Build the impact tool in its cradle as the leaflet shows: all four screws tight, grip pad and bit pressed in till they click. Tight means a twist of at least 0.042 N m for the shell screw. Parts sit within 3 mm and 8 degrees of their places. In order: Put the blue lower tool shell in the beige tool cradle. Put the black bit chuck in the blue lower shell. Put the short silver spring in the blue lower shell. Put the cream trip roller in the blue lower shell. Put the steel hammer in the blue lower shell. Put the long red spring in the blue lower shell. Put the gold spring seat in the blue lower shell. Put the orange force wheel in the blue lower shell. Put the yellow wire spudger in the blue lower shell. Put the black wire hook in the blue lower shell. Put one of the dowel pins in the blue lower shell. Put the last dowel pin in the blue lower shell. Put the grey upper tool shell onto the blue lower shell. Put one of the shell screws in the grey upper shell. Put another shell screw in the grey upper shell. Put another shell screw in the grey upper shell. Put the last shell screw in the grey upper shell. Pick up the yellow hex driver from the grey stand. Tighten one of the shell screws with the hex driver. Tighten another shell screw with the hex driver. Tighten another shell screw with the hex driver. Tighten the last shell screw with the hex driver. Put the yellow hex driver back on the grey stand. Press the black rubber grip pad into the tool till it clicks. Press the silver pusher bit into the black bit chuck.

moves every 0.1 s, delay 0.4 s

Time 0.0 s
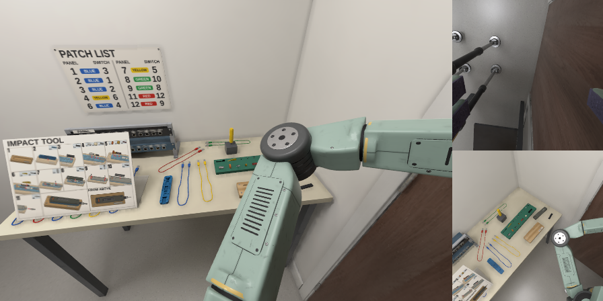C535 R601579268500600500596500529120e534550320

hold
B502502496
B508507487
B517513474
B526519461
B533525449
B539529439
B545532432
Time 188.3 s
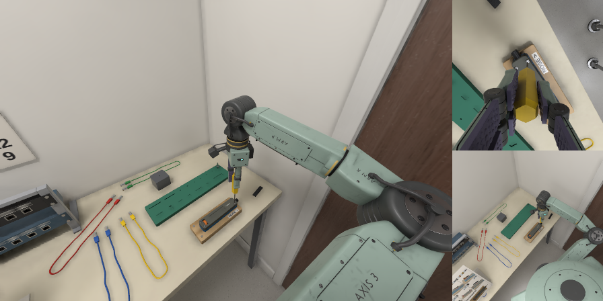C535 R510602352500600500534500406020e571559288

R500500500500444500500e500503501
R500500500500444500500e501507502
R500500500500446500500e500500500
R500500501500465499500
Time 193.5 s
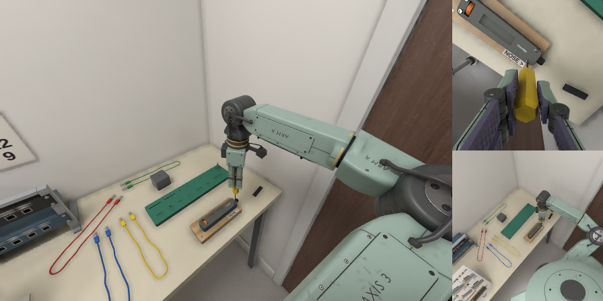C535 R511602352500600500505500600020e570551285

R500500500500443499500e500502501
R499500500500443499500e500501501
R499500500500444500500e500498499
R500500500500443500500
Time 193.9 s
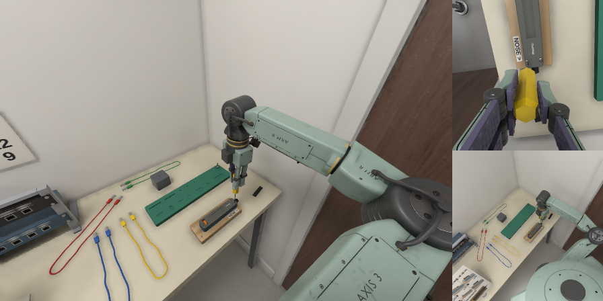C535 R510602352500600500437500578020e571558287

R501500499500444500500e500497498
R500500499500442500500
R500500500500443500500e500499499
R500500500500443500500e499498500
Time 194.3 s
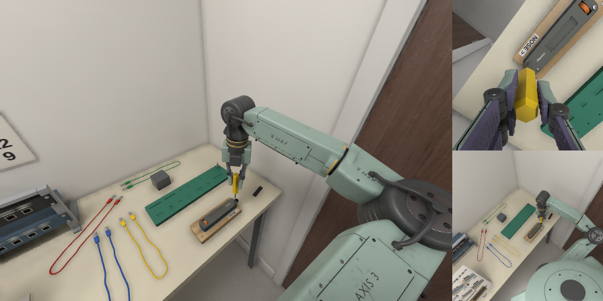C535 R510602352500600500400500506020e571559288

R501500500500444500500e500500500
R500500500500443500500e500499500
R500501500500443500500
R500500500500443500500e499498500
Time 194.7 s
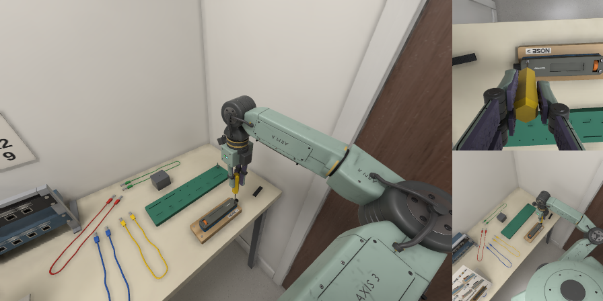C535 R510602352500600500429500430020e571559288

R500500500500444500500e499499500
R501499500500442499500e499496499
R500500500500443500500e500499500
R500500500500444500500e500501501
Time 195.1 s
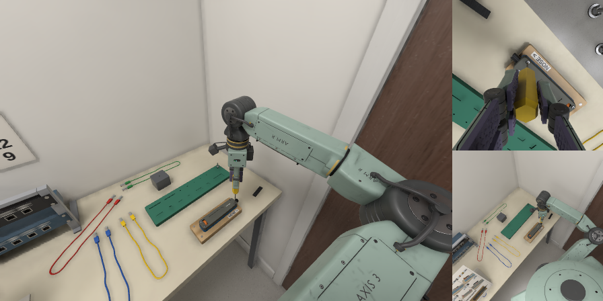C535 R511602352500600500503500400020e572560288

R500501500500444500500e500500500
R500501500500443500500
R500500500500442499500e500506503
R500500501500446499500e499497500
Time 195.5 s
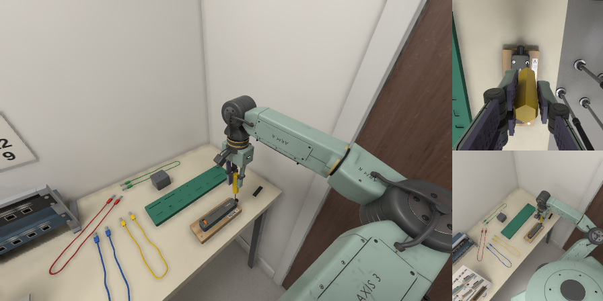C535 R511602352500600500576500435020e571559287

R500500500500466499500
R500499500500487500500
hold
hold
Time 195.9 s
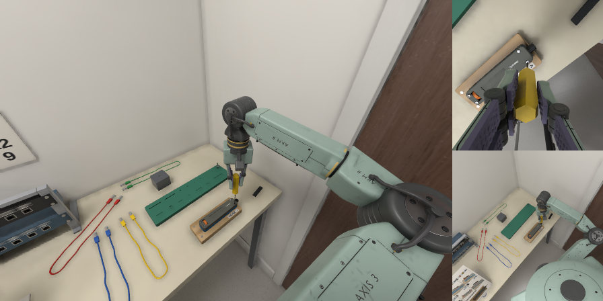C535 R511602352500600500599500511020e572561288

R500501500500502500500
R500503500500506500500
R500504500500512500500
R500504500500519500500
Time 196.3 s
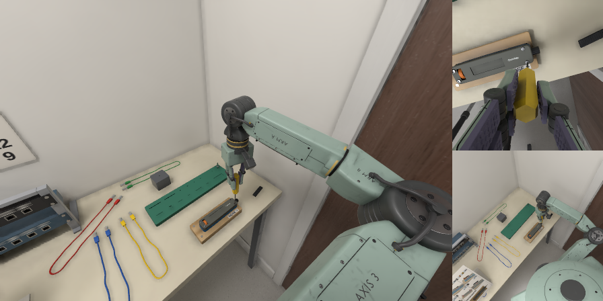C535 R511602352500600500592500540020e571560288

R500503500500534500500e499487494
R500502500500548500500
R500501500500554500500
R500501500500555500500
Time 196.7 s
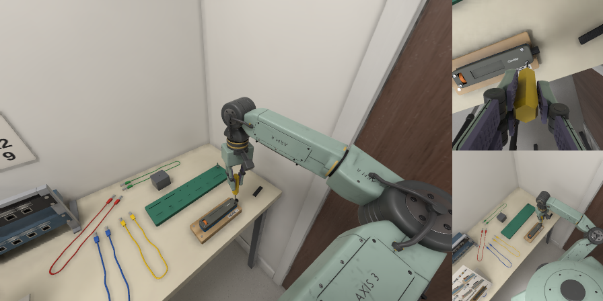C535 R511603352500600500595500532020e571559288

R500501500500556500500e499492497
R500501500500555500500e500496498
R500501500500555500500e501503501
R500501500500555500500
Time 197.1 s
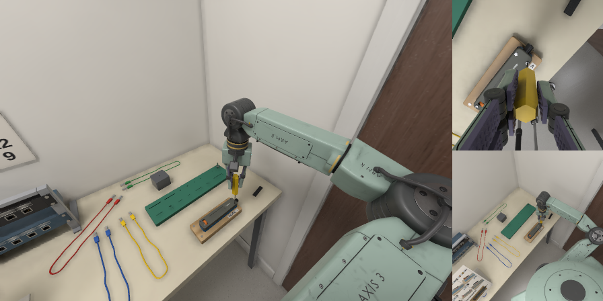C535 R511604352500600500592500462020e570551285

R499501500500555500500e500500500
R500501500500555500500e500502501
R500501500500556500500e501505501
R500501500500556500500e501502500
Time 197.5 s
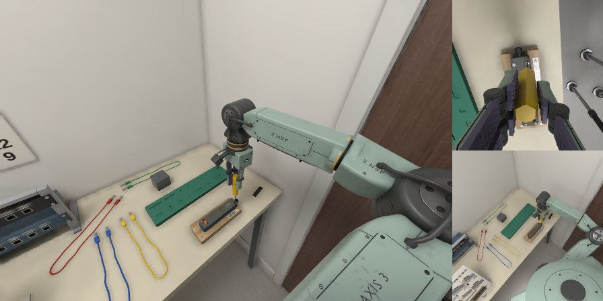C535 R511604352500600500536500407020e570550284

R499501500500555500500e501503501
R499501500500556500500e500501501
R500501500500555500500e499497499
R500501500500555500500e500500500
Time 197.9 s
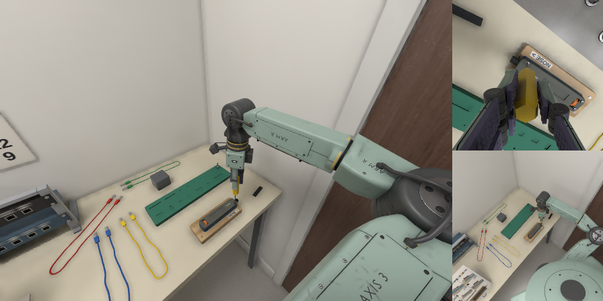C535 R511604352500600500466500406020e570551284

R500501500500555500500e501501500
R500501500500555500500e501504501
R500501500500557500500
R500501500500557500500e500501500
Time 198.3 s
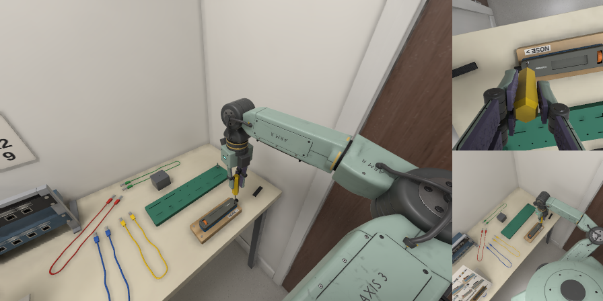C535 R510604352500600500409500459020e570551285

R500501500500556500500e500500500
R500501501500556500500e501506503
R500501501500556500500e500499500
R500501500500556500500e500500500
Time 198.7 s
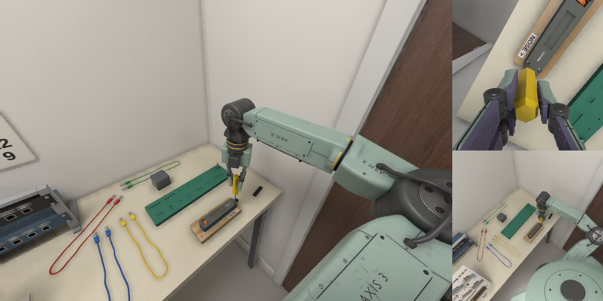C535 R510604352500600500407500538020e570550284

R500501500501556500500e501500499
R500501500500551500500
R500501501500533500500
R500501500
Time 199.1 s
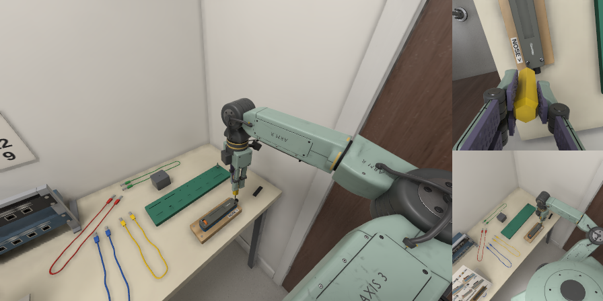C535 R510604352500600500463500593020e570551285

hold
hold
R500497500500499500500
R500493500500497500500
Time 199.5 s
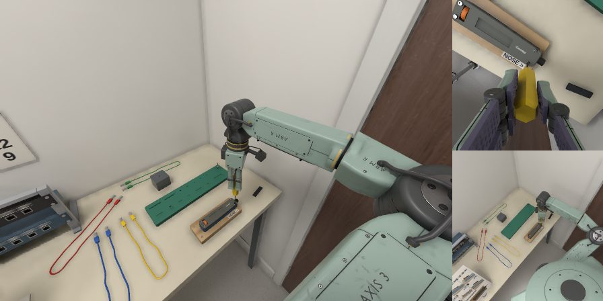C535 R510604352500600500531500595020e569549284

R500494500500495500500
R500497500500491500500
R500500501500473500500
R500500501500454500500
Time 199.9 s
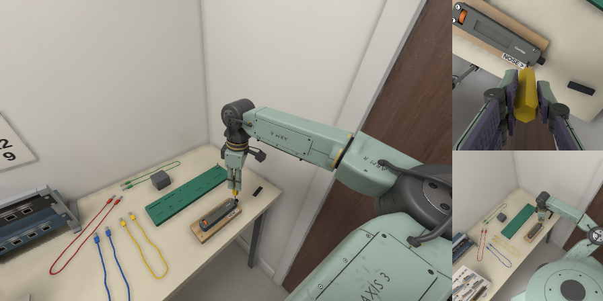C535 R510604352500600500532500595020e569548284

R500500500500445500500e505523508
R500500500500444500500
R500501500500443500500
R500500500500443500500e501509504
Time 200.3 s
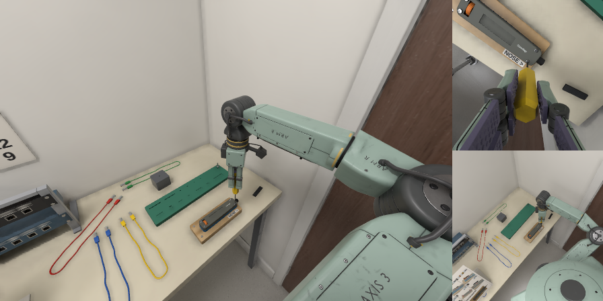C535 R510602352500600500513500599020e570549284

R499500500500443500500e500503502
R499500500500444500500e500502501
R500500500500443500500e499498500
R500500500500443500500
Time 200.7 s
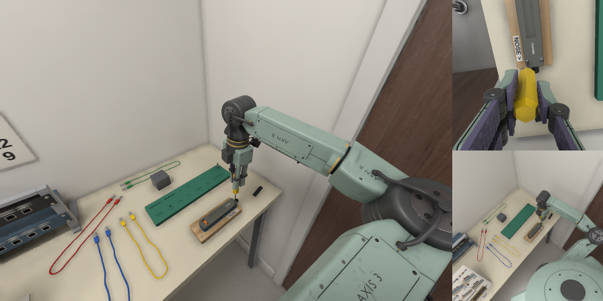C535 R511602352500600500429500571020e571559287

R500500499500443500500e500497499
R500501499500444500500
R501500500500444500500e499496499
R500500500500443500500e500499499
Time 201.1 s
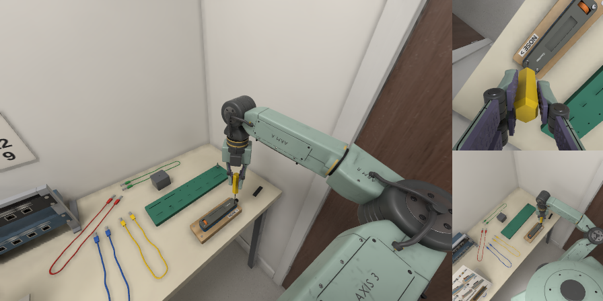C535 R510602352500600500400500506020e571559288

R500499500500442500500e500500500
R500500500500443500500e500499499
R500501500500443500500
R500500500500443500500e500498499
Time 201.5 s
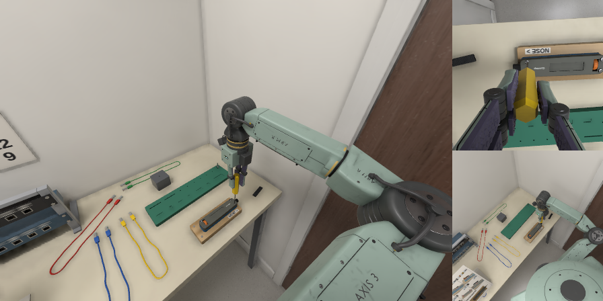C535 R510603352500600500427500431020e571560288

R500500500500443500500e500499500
R501499500500444500500e500497499
R500501500500442500500e500500500
R500500500500443500500e500502501
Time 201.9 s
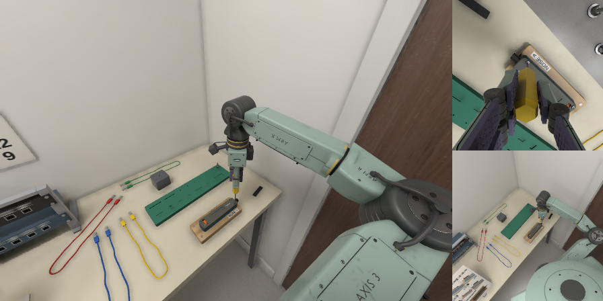C535 R510602352500600500513500401020e571559288

R500500500500443500500e499498500
R500500501500443500500
R500500500500444500500e501511504
R500501500500446500500e500501500
